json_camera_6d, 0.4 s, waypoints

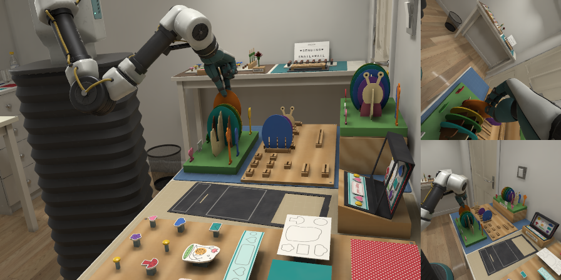R 39 -137 1112, 34 90 27, 27 -37 89, 0, tips 15 42 124, 23 55 125, 6 54 125, -10 43 56, -22 42 51. Base. Camera 383, -9 -95 -31
{"arm": {"position": [0.039, -0.137, 1.112], "rotation": [-0.902, 0.230, 0.366, 0.267, -0.369, 0.890], "gripper": 0.000, "thumb": [0.015, 0.042, 0.124], "index": [0.023, 0.055, 0.125], "middle": [0.006, 0.054, 0.125], "ring": [-0.010, 0.043, 0.056], "little": [-0.022, 0.042, 0.051]}, "base": [0.000, 0.000, 0.000]}

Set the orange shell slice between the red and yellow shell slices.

{"arm": {"position": [0.041, -0.126, 1.115], "rotation": [-0.902, 0.230, 0.367, 0.268, -0.370, 0.890], "gripper": 0.000, "thumb": [0.017, 0.061, 0.117], "index": [0.022, 0.046, 0.122], "middle": [0.006, 0.046, 0.121], "ring": [-0.010, 0.044, 0.055], "little": [-0.021, 0.041, 0.052]}, "base": [0.000, 0.000, 0.000]}
